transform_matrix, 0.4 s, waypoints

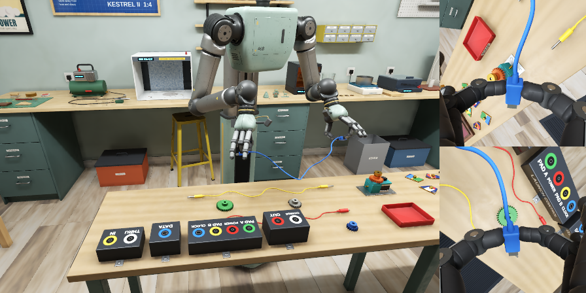R 443 -322 214, 36 -20 -91, 54 -75 38, 11, tips 0 -17 128, 23 78 145, 0 12 131, -23 78 145. L 517 107 216, 58 -4 -82, -80 -25 -55, 11, tips 0 17 128, 23 -81 144, 0 -12 131, -23 -78 145. Base. Camera 1125 -784 631, -80 42 -43, 46 89 0
right matrix: 0.759 0.544 0.357 0.443 0.632 -0.748 -0.204 -0.322 0.156 0.380 -0.912 0.214; gripper: 0.011; thumb: 0.000 -0.017 0.128; index: 0.023 0.078 0.145; middle: 0.000 0.012 0.131; ring: -0.023 0.078 0.145
left matrix: 0.183 -0.796 0.576 0.517 -0.966 -0.255 -0.045 0.107 0.182 -0.549 -0.816 0.216; gripper: 0.011; thumb: 0.000 0.017 0.128; index: 0.023 -0.081 0.144; middle: 0.000 -0.012 0.131; ring: -0.023 -0.078 0.145
base: 0.000 0.000 0.000

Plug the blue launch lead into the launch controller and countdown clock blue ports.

right matrix: 0.769 0.367 0.524 0.512 0.511 -0.845 -0.157 -0.279 0.385 0.388 -0.837 0.236; gripper: 0.000; thumb: 0.000 -0.007 0.122; middle: 0.000 -0.004 0.122
left matrix: 0.325 -0.644 0.693 0.526 -0.853 -0.517 -0.080 0.101 0.409 -0.565 -0.717 0.241; gripper: 0.000; thumb: 0.000 0.008 0.123; index: 0.023 -0.078 0.145; middle: 0.000 0.003 0.122
